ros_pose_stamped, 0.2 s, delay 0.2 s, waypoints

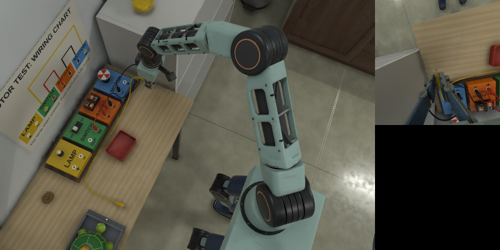R 538 -277 110, 10 -5 -99, -4 100 -5, 12. Base. Camera 237 204 1140, 10 -35 -93, -91 -40 5
pose: {position: {x: 0.5383, y: -0.2767, z: 0.1102}, orientation: {x: -0.019, y: 0.998, z: -0.026, w: 0.051}}
gripper: {position: 0.0118}
base: {forward: 0.0000, left: 0.0000, turn_left: 0.000}

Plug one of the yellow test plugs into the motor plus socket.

pose: {position: {x: 0.5966, y: -0.2757, z: 0.1052}, orientation: {x: -0.013, y: 0.960, z: -0.025, w: 0.279}}
gripper: {position: 0.0007}
base: {forward: 0.0000, left: 0.0002, turn_left: 0.000}
